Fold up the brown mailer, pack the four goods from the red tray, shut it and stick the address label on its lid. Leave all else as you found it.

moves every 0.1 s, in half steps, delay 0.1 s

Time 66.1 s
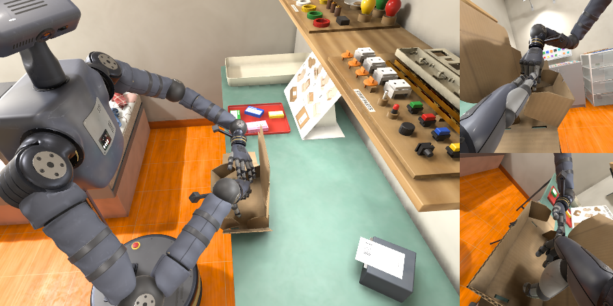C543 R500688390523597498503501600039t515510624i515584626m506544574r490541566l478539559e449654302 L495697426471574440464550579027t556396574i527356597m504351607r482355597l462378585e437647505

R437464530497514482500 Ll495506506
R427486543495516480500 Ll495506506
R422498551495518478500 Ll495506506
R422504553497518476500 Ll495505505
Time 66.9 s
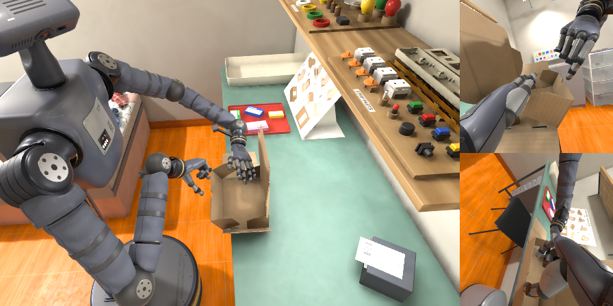C543 R471682407548587487525500597037t515511624i515583625m506544574r490541566l478539559e438668316 L495697426472574440464550579028t556396574i527356597m504350606r482355597l459377584e437646505

R523544531500500504500 Ll497506507
R538506513502500508500
R550484504502500508500 L496536500500500510500
R554482502 L500544500502500500500l497506506
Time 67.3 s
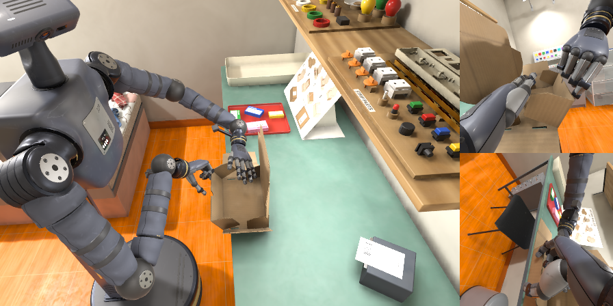C543 R474690413547587487526500596037t515511624i515582625m506544574r490541566l478539559e438670321 L495697426472574440464550579028t556396574i527356597m504350606r482355597l459376584e437646505

R540488501 L500548500502500494500l497507507
R520496501 L502548500502500490500l497506506
R510500500 L504546500502500490500l498506506
Ri499502500 L504546500502500490500e500514488
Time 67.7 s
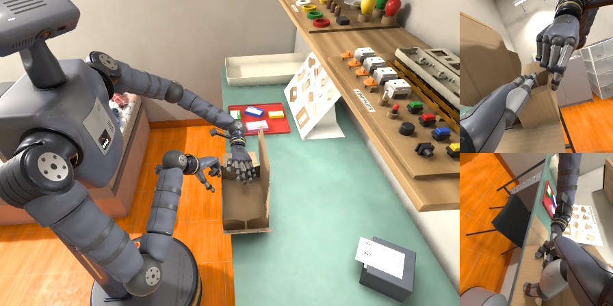C543 R481687414545588487526501597037t515511624i516582626m506544574r490541566l478539559e442668322 L497700426485579440473555579028t556396574i527356597m504350606r482355597l459377585e435649505

L502542500502500496500l499506506
Lt499500500
Lt501501501l500505505
Lt501501502l500504504
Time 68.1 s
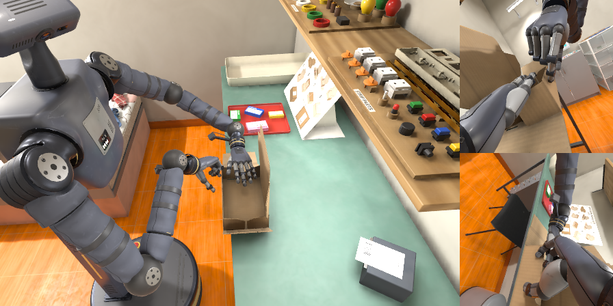C543 R481687413546588487526501596037t515511624i515582626m506544574r490541566l478539559e443668322 L499702425494580441479557580027t554395573i527356597m504350606r482355597l459379587e435649505

Ri499502499 Lt502501502
Lt499500502l500503503
Lt498500502
R506504502i499502500 Lt499501502l500502503
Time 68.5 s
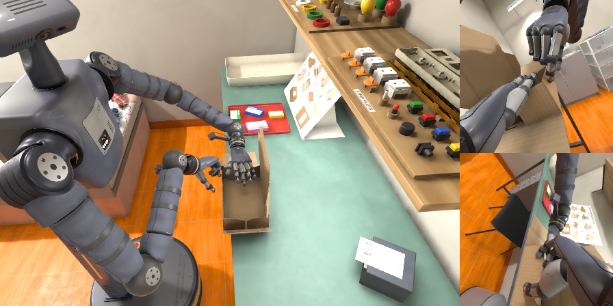C543 R481687413546588487526501596037t515511624i515583625m506544574r490541566l478539559e443668322 L498702425494580441479557580028t557396574i527356597m504350606r482355597l459379587e435649505

R508504502 L496534500t500501502
Lt499501502l500502503
Lt498500501
Ri500502501
R502504492502498504500 Lt498500501
R487504464505488514500 Lt499500501l500505505
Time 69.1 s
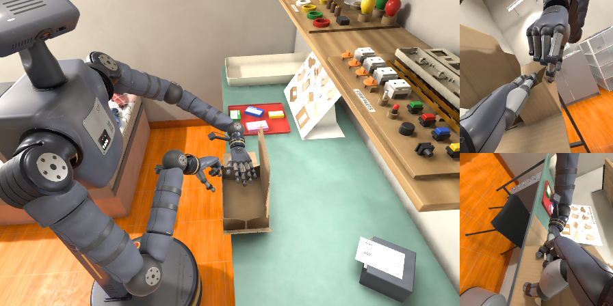C543 R481687414546588487526500597037t515511624i515582625m506544574r490541566l478539559e443668322 L499702425494580441479557580028t555396575i527356597m504350606r482355597l460376584e435649505

R474502439509480522500t500505500i500493500 L496534498
R477500421513478522500t500511500i500490500 L496534496
R487500412515476521500i500490500 L496534496
R495500408517476521500t500503500i501497500 L498534496l499504504
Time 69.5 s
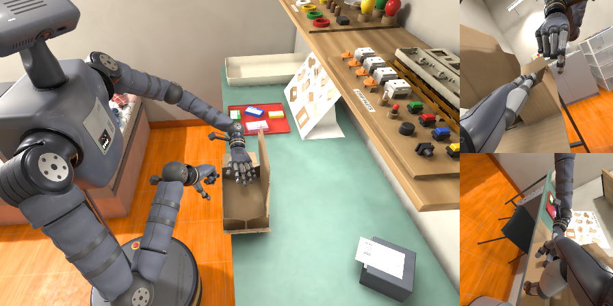C543 R476687402536593498514497599031t515515625i515579626m506544574r490541566l478539559e440663305 L499702425494581441479557580028t556396574i527356597m504350606r482355597l461378586e435649505

R499500408517476521500t500498500i500497500 L498534496
R503502406519478519500t500500499i500496499
R507502406522484513500t500507499i500490498m500500499r500500499l501500499 Lt497499501l499504504
R509506408528494505500t500503500i500499500m500500501r500499500l501500500
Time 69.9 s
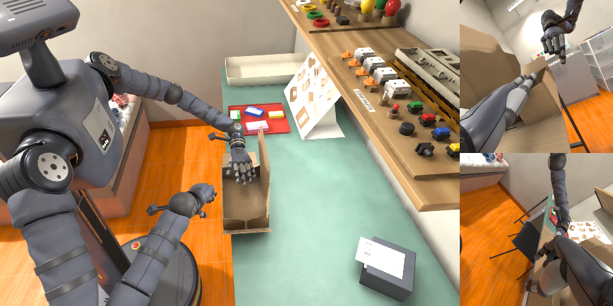C543 R473686383521597515497485599025t515518624i515573626m506544574r490541566l478539559e433645280 L499702425494580441479557579028t557396574i527356597m504350606r482355597l461379586e435650505

R511510410532502497500t500504500i500496500m499500500e420446443 Ll499503504
R513512409534504495500t500499501i500504501m500500501e413472463 Lt495499501
R515514409532502495500i500502500e421490479 Lt494499501
R517514411532504493500e430506493 Lt498500501l499502503
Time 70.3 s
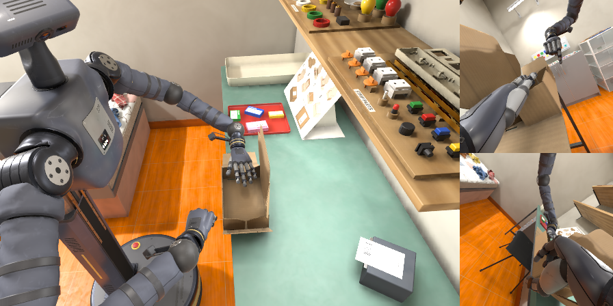C543 R475687363521591537496463593018t515523624i515569625m506544574r490540566l479539559e417633267 L499702425494580441479557579028t555396574i527356597m504350606r482355597l460378586e435649504

R517512417534504493500
R528510431530502495500 Ll499503503
R544508450522502497500 L496534500500500510500l499503504
R563506474512500500500 L502530500500500506500t500501501l499504505
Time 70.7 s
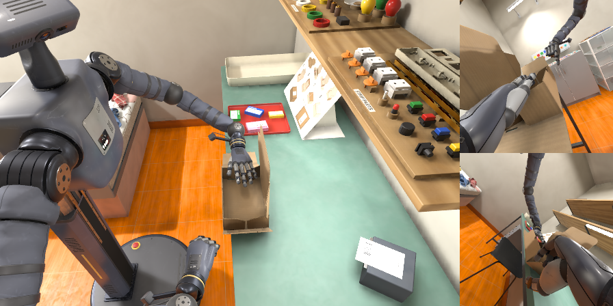C543 R479688346527578556496443582021t515522625i515572625m507544574r490540566l479539559e405636267 L499702425495580441479557579027t554396574i527356597m504350606r482355597l460375583e435650504

R578504493 L510524500502500502500l499504505
R584504503e561532528 L514518499502500498500t501501501
R584502507e565526530 L516514499500500496500t499500501
R580500509500500500500e561524532 L512514502500500498500t499500501
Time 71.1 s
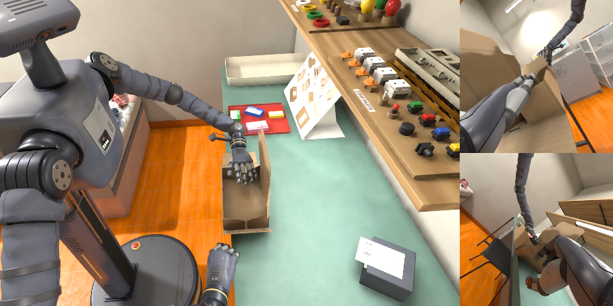C543 R494689343528575560496438579021t515522625i515572625m507544574r490540566l479539559e414645273 L501702425498581441482557580028t555396574i527356597m504350606r482355597l460377586e435650504

R567496516502502500500e551520532
R537486529506502502500e529514523
R512476542510500500500e510512514 Ll500502501
R502474548512500500500e502512510 Ll500502501
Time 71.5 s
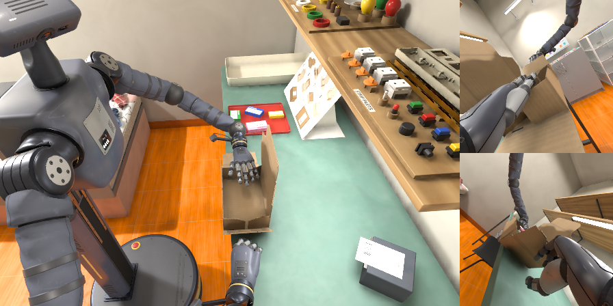C543 R507687347527574562496437577021t515522625i515572625m507544574r490540566l479539559e425649280 L502701425500581442484558580028t556396574i527356597m504350606r482355597l460378587e435650504

R500474550514500501500 Lt498499501l500502501
R500482552514500501500 Ll500501499
R500490550512500502500 L500518500l499500498
R500494544508500500500 L494522500500500510500t499500500l499500498
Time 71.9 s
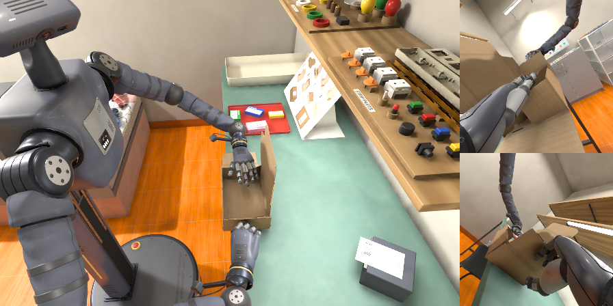C543 R507681357527567569496429571020t515522625i515570625m507544574r490540566l479539559e425652283 L502701425501581442484558580028t556396575i527356597m504350606r482355597l461380589e435650504

R501498536504500500500 L488528498499500516500l499499497
R501500530502500500500i500504501 L484534499501500518500m500501500l498498496
R501502528502500500500 L480540499501500518500m500497496l498498496
R501508538504500502500i500506501 L482540499501502516500t501500500m500496495l498499496
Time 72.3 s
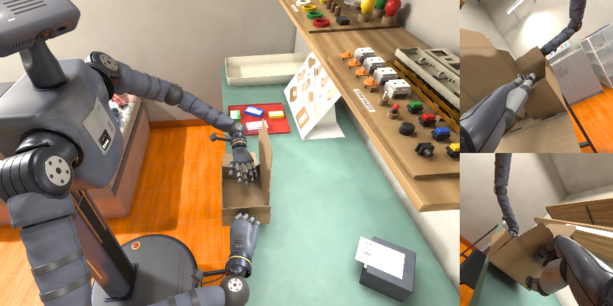C543 R506679364527564572496426567019t515522625i515568625m507544574r490540566l479539559e426655286 L501701424498580441481558579027t553396575i527356597m504350607r482355597l461377585e435650504

R502514548i500507501e509514518 Ll498499497
R502518546490500500500e514500505 Lt502501500l498500497
R500524546476498499500i499514502 Lt502501501l499500498
R502524542466498499500i498517502 L492532496502502510500t502501501l499501499
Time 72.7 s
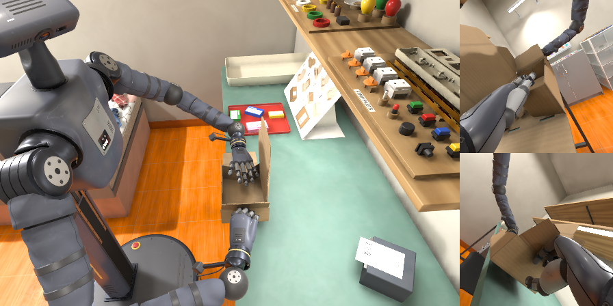C543 R506681370528564572497426567016t515522625i516562624m507544574r490540566l479539559e427657288 L500701425497580440479558579027t554395574i527356597m504350606r482355597l458372578e435650504

R503520536464500499500i498519502 L496524500502502508500t502501501m500501500l500501499
R503516532462500499500i498521502 L502518500502502506500m500497496l500501499
R501514524462500499500i499522502 L504514498t500501501l500500498
R503510514462500499500i499519501 L500512496500504506500t501501501l500500498
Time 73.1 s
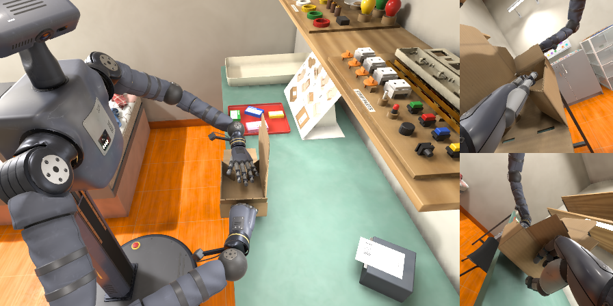C543 R506684374528577558496441581017t515522625i515565624m507544574r490540566l479539559e432651285 L500701425496580441479557579028t558397574i527356597m504351608r482355597l458373579e434650505

R500510508462500499500 Lt500501501l500499496
R500508502464500497500i500503500e538458493 Lt498499500l500499496
R498510500466500497500t500505500 L498500500500500500500l500498495
R498510500466500499500i501490500 L500500498l500498495
